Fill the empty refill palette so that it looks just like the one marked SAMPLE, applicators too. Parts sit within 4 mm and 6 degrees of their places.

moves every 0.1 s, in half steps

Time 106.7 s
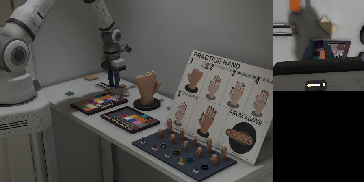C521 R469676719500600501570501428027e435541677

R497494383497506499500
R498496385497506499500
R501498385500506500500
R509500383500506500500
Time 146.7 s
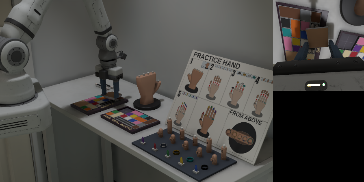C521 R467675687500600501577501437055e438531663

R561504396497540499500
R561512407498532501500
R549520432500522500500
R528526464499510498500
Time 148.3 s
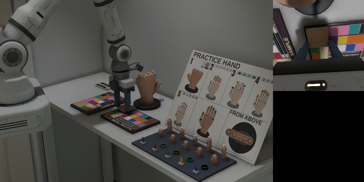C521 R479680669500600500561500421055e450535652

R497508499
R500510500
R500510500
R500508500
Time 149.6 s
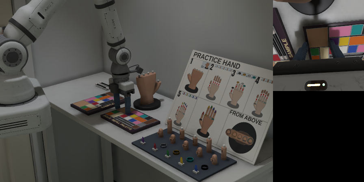C521 R479683669500600500561500421059e451536653

R486466517500488500500
R468462545500476500500
R455470575500462500500
R448484597498448501500
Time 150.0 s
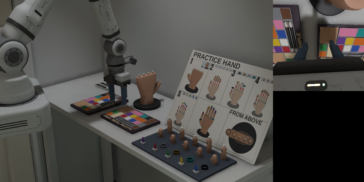C521 R473675677500600500574500433059e443531656

R453496610500436500500
R461500617500430500500
R470500619501426502500
R475500621501424502500
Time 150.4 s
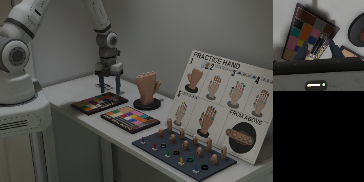C521 R465675702500600499597500477059e435534670

R478502622503424501500
R480500622502424499500
R483500623502428499500
R483504623501434502500
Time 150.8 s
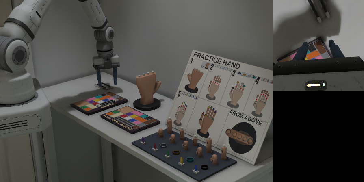C521 R461675728500600500595500532059e430542682

R483510614501444502500
R484516604502456499500
R488520577502470499500
R494526542502484499500
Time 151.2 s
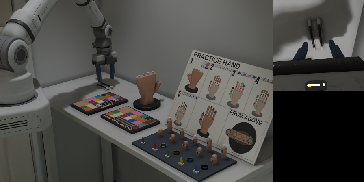C521 R458678750500600499578500562059e427553693

R500522516
hold
hold
hold
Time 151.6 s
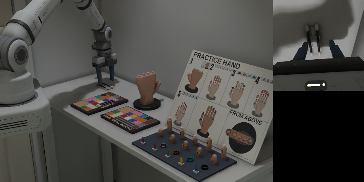C521 R458681752500600500577500564059e427556694

hold
hold
R500500500500500500460
R500500500500500500460
R500500500500500500460
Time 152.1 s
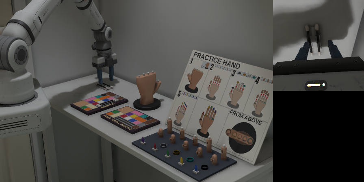C521 R458681752500600500577500564052e427556694

R499500498500500500465
hold
hold
hold
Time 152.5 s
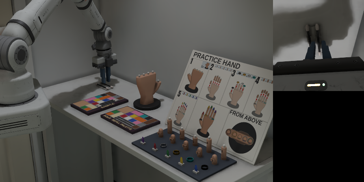C521 R458681752500600500577500564013e427556694

hold
R500500500
R500504500
R500510500
R500514500
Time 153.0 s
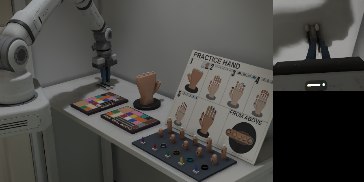C521 R458682752500600500577500564013e427557694

R500516500
R500514500
R500508500
hold
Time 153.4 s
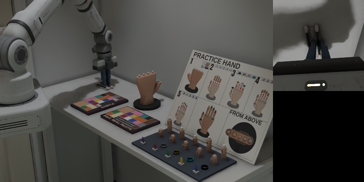C521 R458685752500600500577500564013e428558695

hold
R500504500
R500506500
hold
hold
R500506500500500500494
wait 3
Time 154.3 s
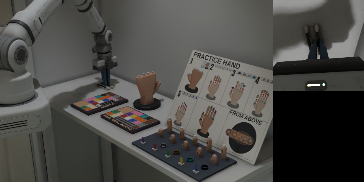C521 R458685752501600500577499564007e428558695

hold
hold
R499498498
R498486496
R501468477
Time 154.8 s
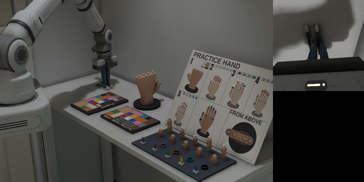C521 R458684752500600500577500564007e427557695

R504454445
R507458417
R509472395
R509486383
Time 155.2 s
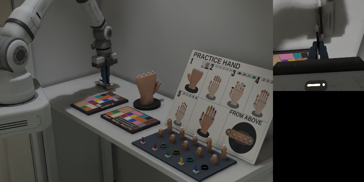C521 R459675733500600501577499564007e428544685

R511494378498500501500
R512498377498502501500
R515500378
R518500378
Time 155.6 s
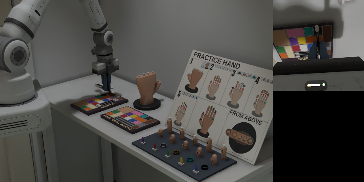C521 R462675706500600501578500563007e432535673

R521500381
R526500381
R531500382498502501500
R534500383
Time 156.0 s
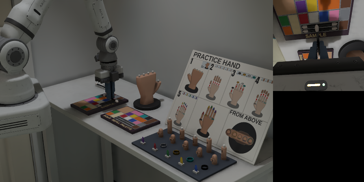C521 R467675681499600500578500562007e439530660

R537500384
R539500383
R541502384499502498500
R541506391
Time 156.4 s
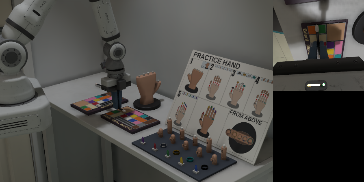C521 R475675656499600501579500562007e447529645

R536512403
R529518427
R516524459
R507520485
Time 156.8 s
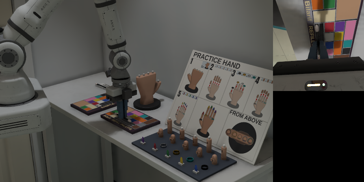C521 R479679643499600501579500562007e453531635

R503510496
hold
hold
hold
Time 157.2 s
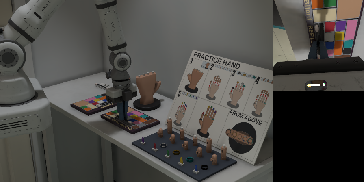C521 R480680643500600500579500562007e455532636

hold
R500504500
R500510500
R500514500
R500512500
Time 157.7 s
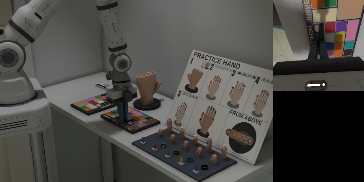C521 R480682643500600500579500562007e456534636

R499508498
hold
R500500500
hold
R500500500500500500506
hold
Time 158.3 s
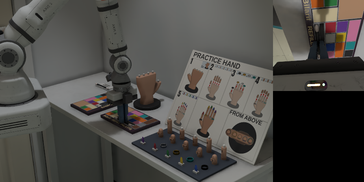C521 R480683643500600500579500562007e457534636

hold
hold
R500498500
R499488503
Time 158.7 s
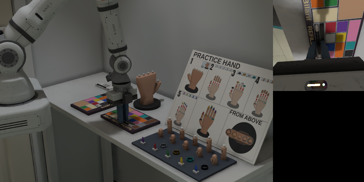C521 R480683643500600500579500562013e457534636

R496474509
R483468536
R472468566
R461476592
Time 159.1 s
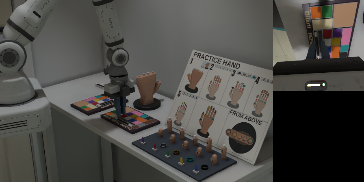C521 R478678648500600500579500562013e450530640

R456486604
R455494609
R456498611
R457498613501498502500
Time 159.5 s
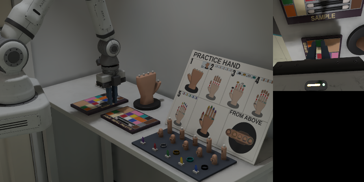C521 R469675670500600500579500562013e441529655

R460500613
R464500613
R468500616
R470500617502498499500
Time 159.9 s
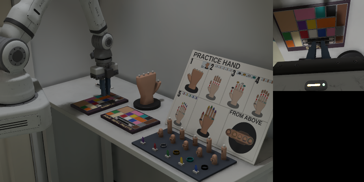C521 R460675697500600499578501562013e433532668

R475502616
R480500618
R483500619501498502500
R483502619
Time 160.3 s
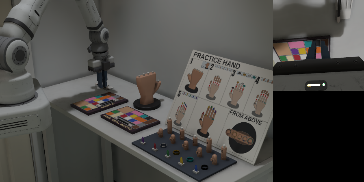C521 R456675722500600499577500564013e428538680

R484506616
R487514605
R489522588
R493526554
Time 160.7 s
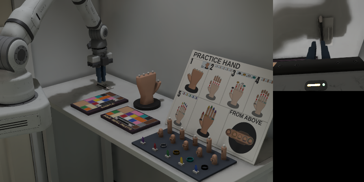C521 R453678745500600499577501564013e425549691

R496524523
R500514504
hold
hold
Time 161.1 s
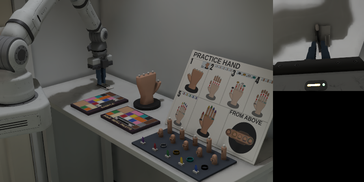C521 R452681748500600500577500564013e425553693

R500500500
R500500500
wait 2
R500502500500498500500
R500508500
R502512499500498500500
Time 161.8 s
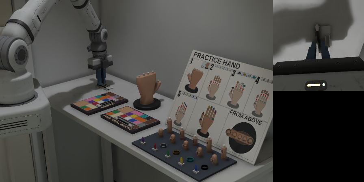C521 R452682748500600500577500564013e425553693

R502514499
R500512500
R500510500
hold
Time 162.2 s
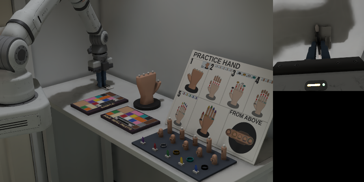C521 R453685748500600500576500565013e425555694

R500502500
hold
hold
R500502500500500500495
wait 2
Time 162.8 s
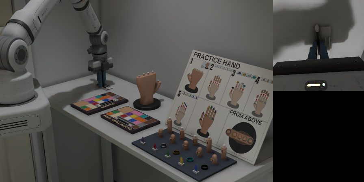C521 R453685748500600500576500565007e425555694

hold
R500496500
R501484497
R503468480
R507458451
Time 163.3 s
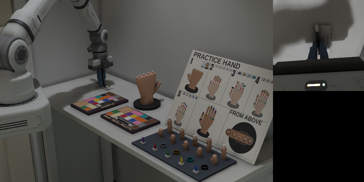C521 R453681746500600500576500565007e425552692

R511460421
R515472398
R518484387
R520494382500502500500
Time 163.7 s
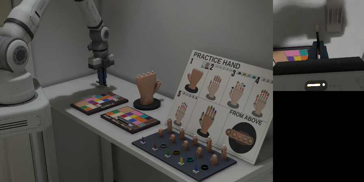C521 R456675726500600500576500565007e428540681

R520498382
R522500383
R528500384498502501500
R531500385
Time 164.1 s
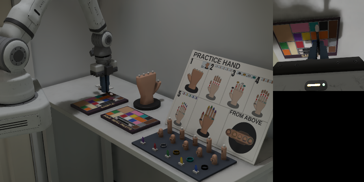C521 R461675701499600501577500564007e433533670

R534500388499502498500
R537500389499502498500
R541500388
R547500390
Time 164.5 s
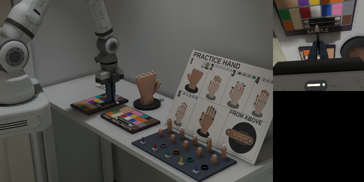C521 R467675680500600501578500563007e441530656

R548500392
R549502393497502499500
R547508399
R543514408
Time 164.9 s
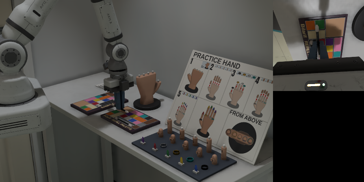C521 R478676654500600500578500562007e449529642

R533518432
R519522464
R507518487
R503510496
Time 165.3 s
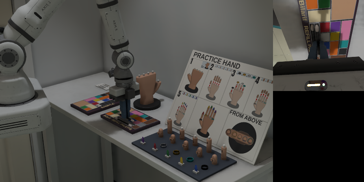C521 R482680645500600500578500562007e455533637

hold
hold
hold
hold
